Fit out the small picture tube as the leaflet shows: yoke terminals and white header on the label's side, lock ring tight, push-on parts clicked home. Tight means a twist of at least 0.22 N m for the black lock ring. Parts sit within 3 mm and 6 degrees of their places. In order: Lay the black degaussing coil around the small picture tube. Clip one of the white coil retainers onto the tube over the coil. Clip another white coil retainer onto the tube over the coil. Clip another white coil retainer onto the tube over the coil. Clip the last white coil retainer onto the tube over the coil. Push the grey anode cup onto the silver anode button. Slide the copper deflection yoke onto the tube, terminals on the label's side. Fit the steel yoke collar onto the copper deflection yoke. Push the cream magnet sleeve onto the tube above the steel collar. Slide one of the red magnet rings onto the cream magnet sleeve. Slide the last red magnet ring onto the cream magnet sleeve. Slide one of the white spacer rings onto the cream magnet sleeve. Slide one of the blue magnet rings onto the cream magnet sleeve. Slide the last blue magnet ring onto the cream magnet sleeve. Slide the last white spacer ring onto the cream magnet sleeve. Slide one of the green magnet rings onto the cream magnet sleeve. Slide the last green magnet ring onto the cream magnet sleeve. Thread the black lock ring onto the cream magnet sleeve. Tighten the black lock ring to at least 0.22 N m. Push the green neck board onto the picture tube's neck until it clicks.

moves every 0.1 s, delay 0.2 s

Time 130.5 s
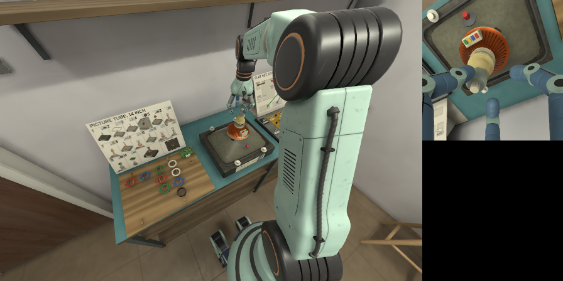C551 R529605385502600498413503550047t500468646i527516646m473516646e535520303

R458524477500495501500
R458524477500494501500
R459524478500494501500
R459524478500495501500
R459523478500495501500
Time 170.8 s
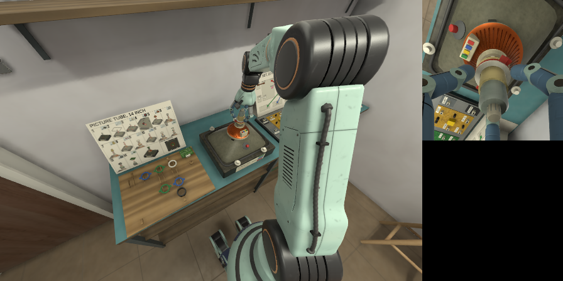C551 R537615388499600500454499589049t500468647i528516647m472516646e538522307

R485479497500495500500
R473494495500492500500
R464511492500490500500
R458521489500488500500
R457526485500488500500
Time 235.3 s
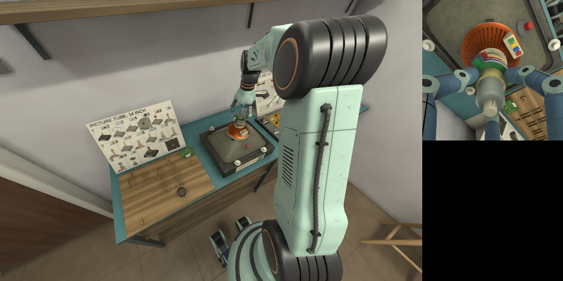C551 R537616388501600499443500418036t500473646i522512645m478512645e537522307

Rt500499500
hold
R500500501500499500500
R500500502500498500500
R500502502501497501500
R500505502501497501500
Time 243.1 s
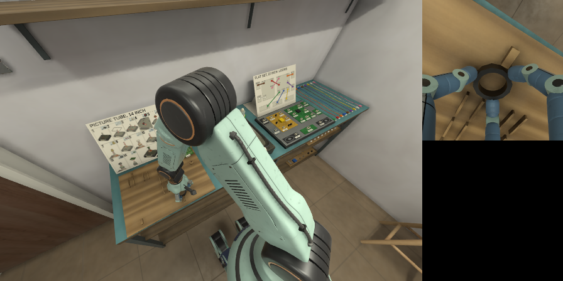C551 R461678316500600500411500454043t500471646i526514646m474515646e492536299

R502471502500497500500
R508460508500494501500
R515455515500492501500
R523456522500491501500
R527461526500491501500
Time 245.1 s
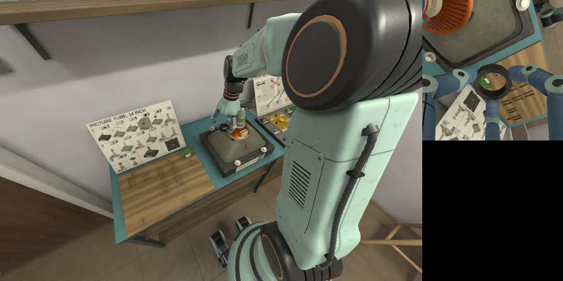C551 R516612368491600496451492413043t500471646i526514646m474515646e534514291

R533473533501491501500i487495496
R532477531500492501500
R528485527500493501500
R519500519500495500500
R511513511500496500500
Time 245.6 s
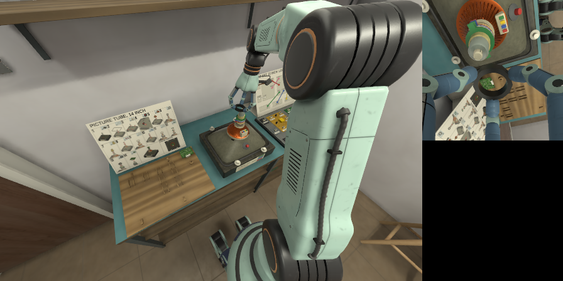C551 R534597384489599495466491406043t500471646i525515646m474515646e538518301

R504519505
R501518501
R500510500
hold
hold
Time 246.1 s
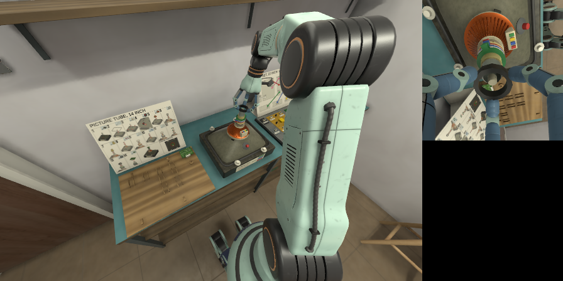C551 R538604388489599494471491405043t500471646i525515646m474515646e540522308

hold
R499507500500500499500t500509497i487493495
R499513500500500498500
R500515501
R501513501
R501510500
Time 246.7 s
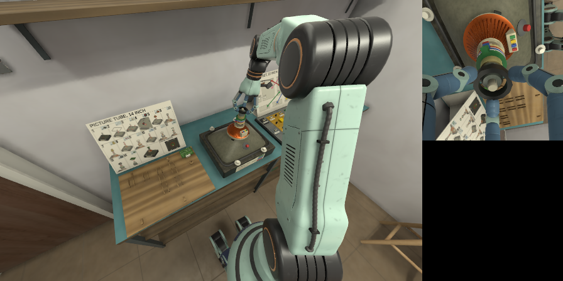C551 R538607389491599494471491405043t500471646i525515646m474515646e540523309

R500506500
R499503500501500500500
R498501499
R498500498
R498501499
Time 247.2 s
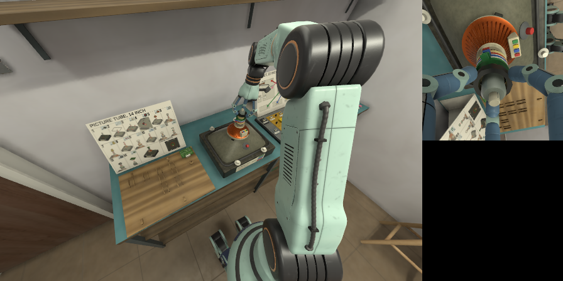C551 R538612389491599494471492405043t500471646i525515646m474515646e540524310

R498502499501500497500
R498503499503500494500
R498503499504500493500
R499503499503500494500
R500503500502500497500
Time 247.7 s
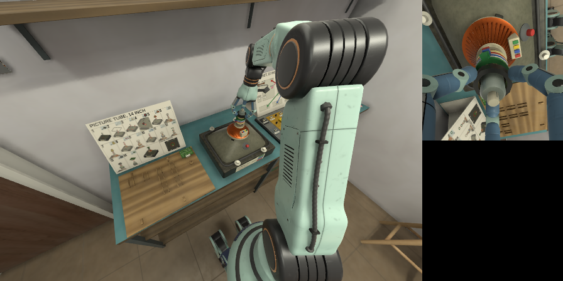C551 R537612388495600497470496405043t500471646i526514646m475515646e539523308

R500503500
R501502500
R501501500
hold
hold
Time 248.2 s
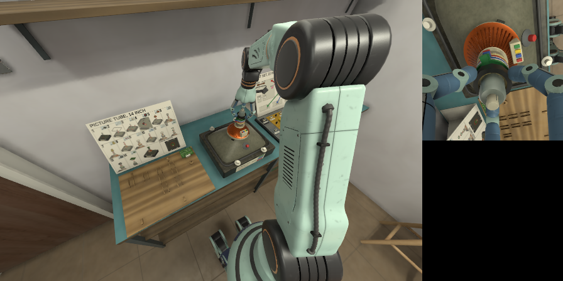C551 R537614388501600500470500405043t500471646i525514646m474515646e538522307

R500501500500522501500
R500501500500545501500
R500501499500554500500
R500501499500555500500
R500501499500554500500
R500501499499554500500
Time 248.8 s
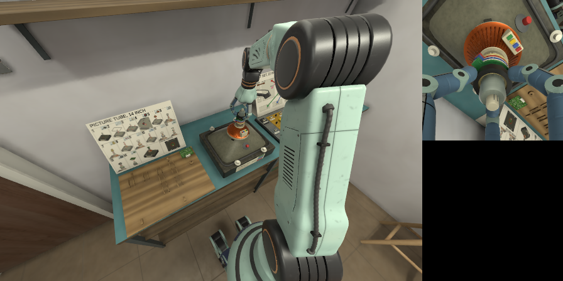C551 R537614388500600501426500432043t500471646i525514646m474515646e538522307

R500501499499554500500
R500501500500554500500
R500500499500555500500
R499500499500554501500
R499501500500554501500
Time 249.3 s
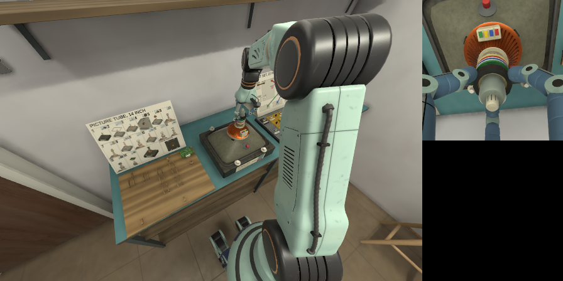C551 R537614388501600500404501528042t500471646i525514646m474515646e538522307

R499500500500554500500
R499500500500554500500
R499501500500554500500
R500500500500554500500
R500500500500554500500
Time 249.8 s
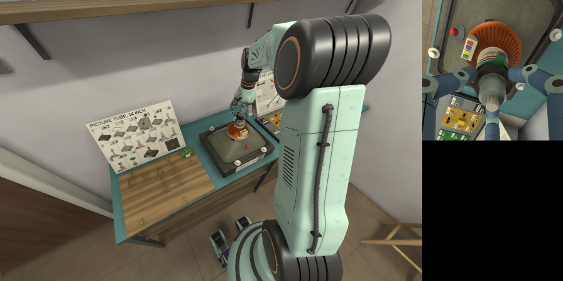C551 R537614388500600500473500596043t500471646i525515646m474515646e537522307

R500500500500554501500
R500500500500555501500
R500500500500555500500
R499500500500554500500
R500500500500555500500
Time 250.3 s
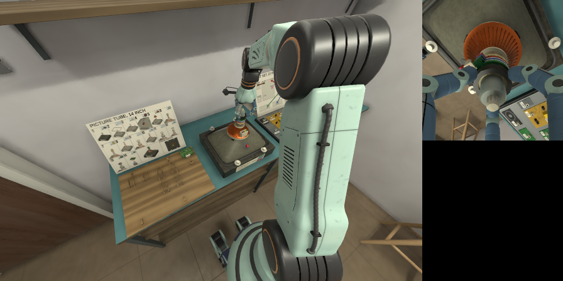C551 R537614388500600500567500574043t500471646i525515646m474515646e538522307

R500500500500555500500
R500500500500554500500
R500500500500555500500
R500500500500554500500
R500500500500554500500
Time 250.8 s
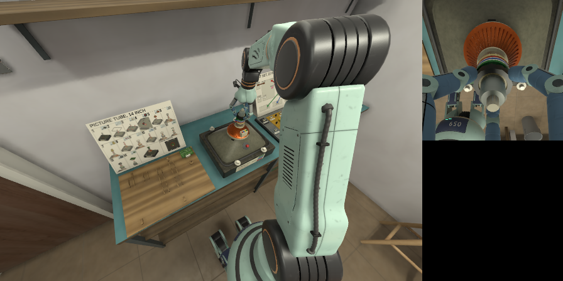C551 R537614388500600500598500482042t500471646i525514646m474515646e538522307

R500500500500555500500
R500500500500550500500
R500500500500532500500
R500500500500512500500i487495495m512492496
hold
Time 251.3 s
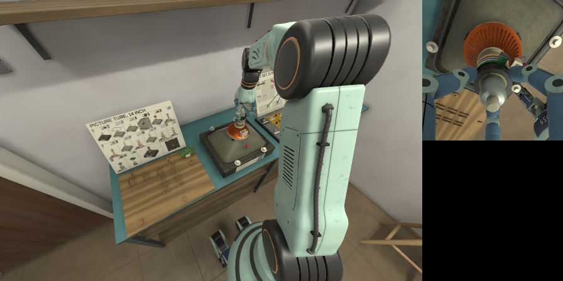C551 R537614389500600500538500408042t500471646i525514646m474515646e538522307

hold
Rt500507498i490496497m509494497
Rt500502499i497498499m503498499
Rt500499500i501500500m499501500
Rt500497500i503501500m497502500
Rt500496500i503502500m496502500
hold
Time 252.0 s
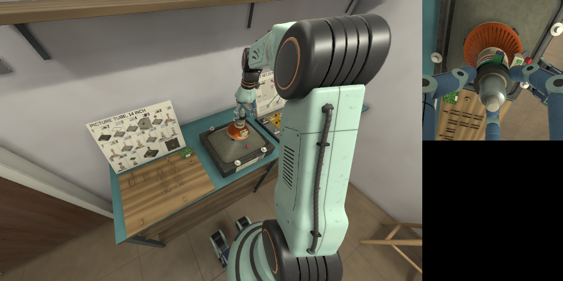C551 R537614389500600500529500404046t500470646i527515646m473516646e538522307

Rt500497500
Rt500498500i502501500
R500500500500496500500
R500500500500477500500t500499500
R500500500500457500500
R500500500500448500500
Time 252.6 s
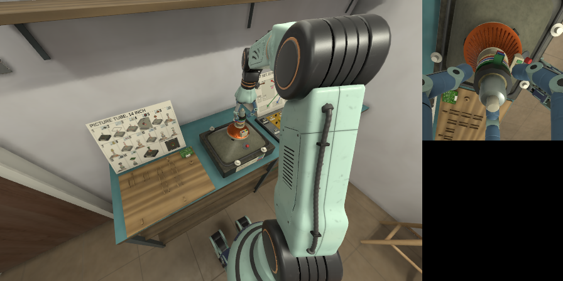C551 R537614389500600500531500405054t500465646i530517646m470517646e538522307

R500500500500446500500
R499500500500445500500
R499500500500446500500
R500500500500446500500
R500500500500446500500
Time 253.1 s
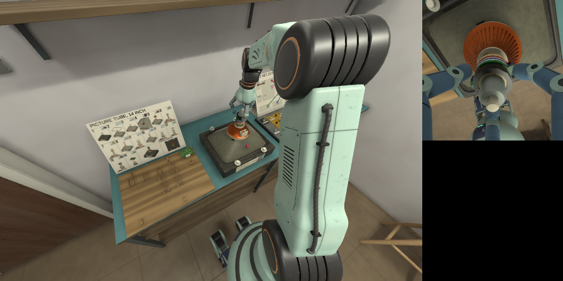C551 R537614389500600500594500466055t500464646i531517646m470517646e538522307

R500500500500446500500
R500500500500445500500
R500500500500445500500
R500500499500446500500
R500500499500446500500
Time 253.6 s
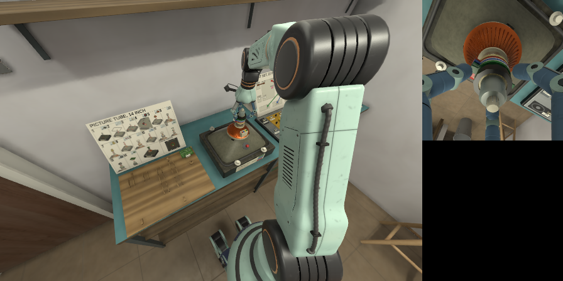C551 R537614388500600500578500563055t500464646i531517646m470517646e538522307

R500500500500446500500
R500500500500446500500
R500500500500445500500
R500500500500446500500
R500500500500447500500
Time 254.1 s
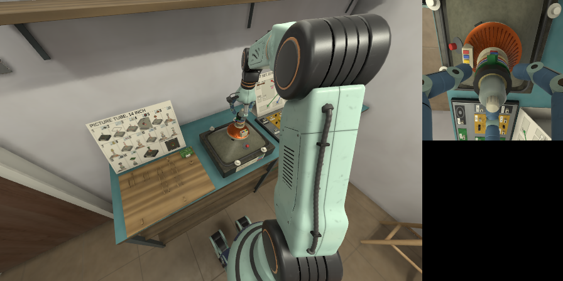C551 R537614388500600500498500600055t500464646i531517646m470517646e538522307

R501500499500446500500
R501500500500446500500
R500500500500447500500
R500500500500445500500
R500500500501445500500
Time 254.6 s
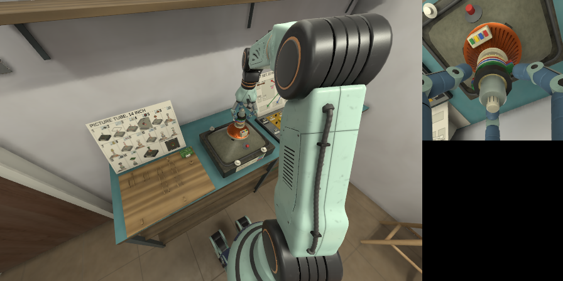C551 R537614388500600500410500543055t500464646i531517646m470517646e538522307

R500500500501446500500
R500500500500447499500
R500500501500447499500
R500500501500445500500
R501500500500449500500
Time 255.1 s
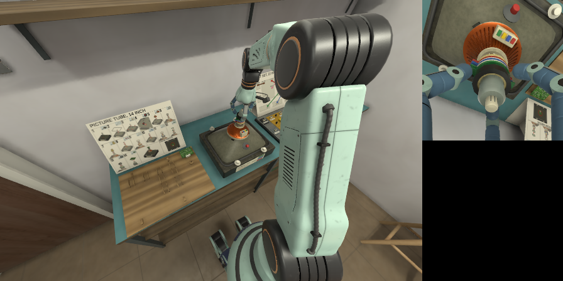C551 R537614388500600500416500446055t500464646i531517646m470517646e538522307

R501500500500468500500
R500500500500489500500
hold
hold
Rt500511500i490495500m510495500
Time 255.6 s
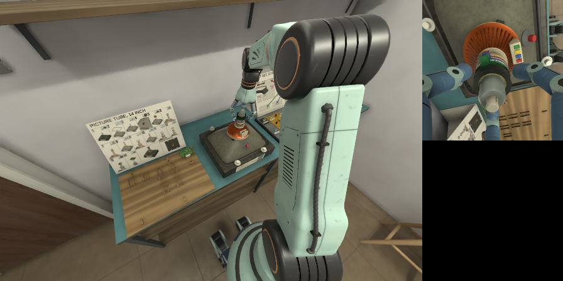C551 R537614388500600500470500405055t500464646i531517646m470517646e538522307

hold
Rt500512500i490495500m510494500
Rt500501499i499499499m503498499
Rt500505497i494496497m508495496
Rt500510495i488493494m513492493
R500500500500512500500t500511496i487493495m514492494
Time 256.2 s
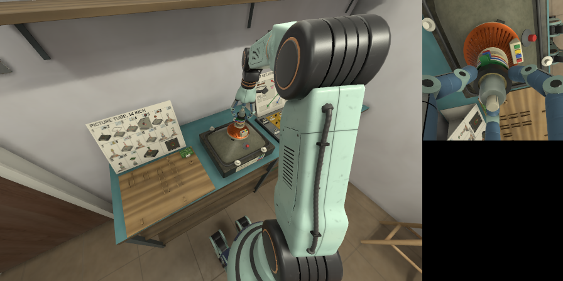C551 R537614388500600500470500405043t500471648i525515647m474515648e538522307

R500500500500533500500i488493495
R500500500500548500500
R500500499500553500500
R500500499500555500500m512491495
R500500499500555500500
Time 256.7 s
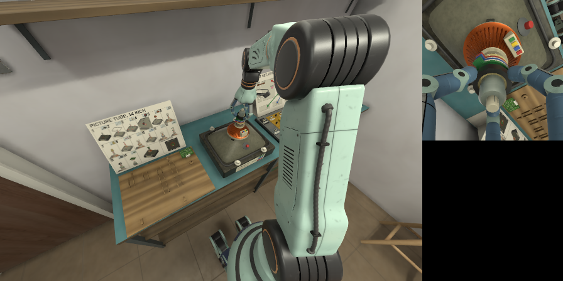C551 R537614388500600500434500425042t500471646i525514646m475515646e538522307

R500500499500554500500
R500500499500554500500
R500500499500555500500
R500500499500554500500
R500500500500555501500
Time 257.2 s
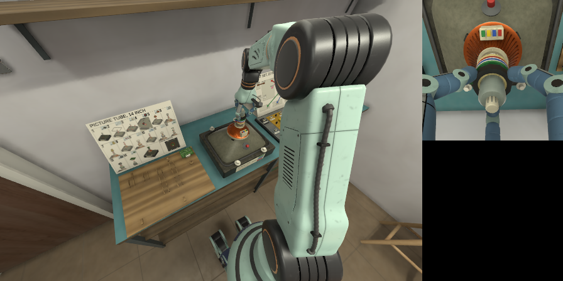C551 R537614388500600500402500518042t500471646i525514646m475515646e538522306

R500500500500554501500
R499500500500555500500
R499500500499554500500
R500500500500554501500
R500500500500555500500
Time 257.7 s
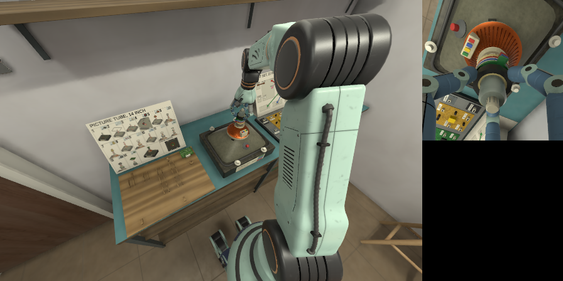C551 R537615388501600501463500593042t500471646i525514646m475515646e537522307

R499500500500555500500
R499500500500554500500
R500500500500554500500
R500500500500555500500
R500500500500554500500
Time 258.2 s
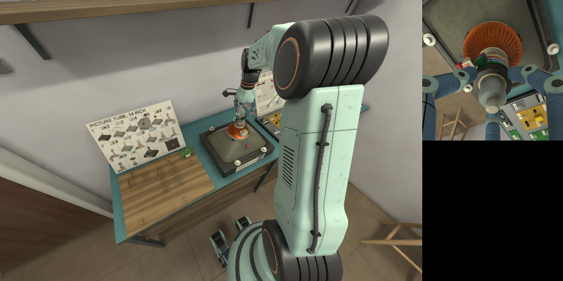C551 R537615388501600500559500581042t500471646i525514646m475515646e537522307

R500500500501555500500
R500500500501554500500i487494495m512490494
R500500500500554500500
R500500500500553500500
R500500500500554500500
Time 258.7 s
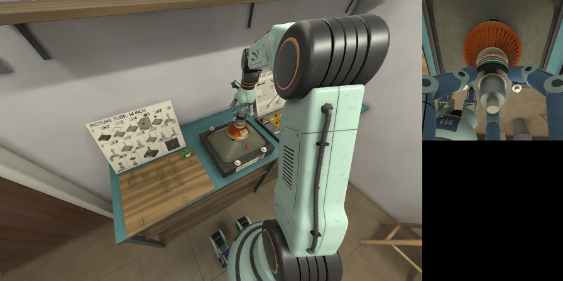C551 R537615389501600500600500491042t500471646i525514646m475515646e537522307

R500500500500554500500
R500500500500553500500
R500500500500543500500
R500499500500520500500
hold
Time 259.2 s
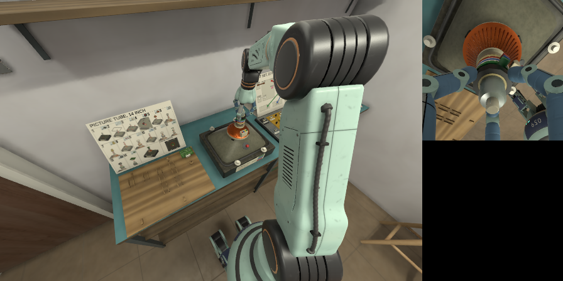C551 R537615389500600500554500416042t500471646i525514646m475515646e538522307

R500500500500501500500
hold
hold
Rt500505498i494497498m506495498
Rt500501500i499500500m501500500
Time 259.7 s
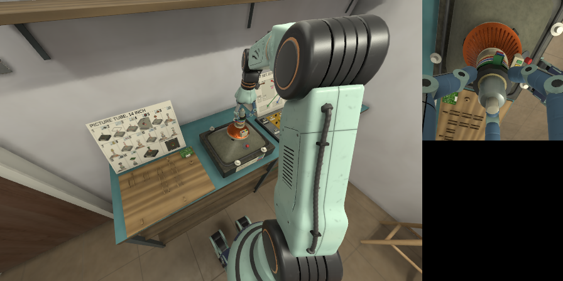C551 R537615388500600500528500404043t500471646i525515646m474515646e538522307

Rt500498500i502501500m498501500
Rt500496500i504502500m497502500
R500500500t500494500i505503500m495502500
Rm496502500
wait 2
R500500500500488500500
R500500500500466500500
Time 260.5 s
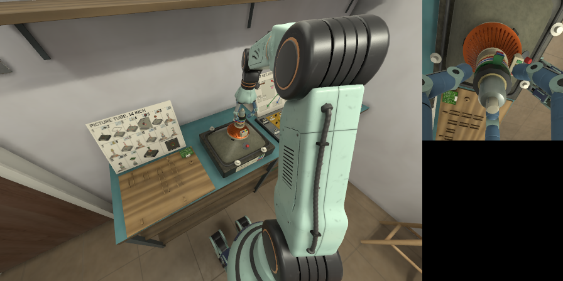C551 R537615388500600500528500404055t500464647i530518646m469518646e538522307

R499500500500451500500
R499500500500447500500
R500500500500446500500
R500500500500446500500
R500500500500447500500
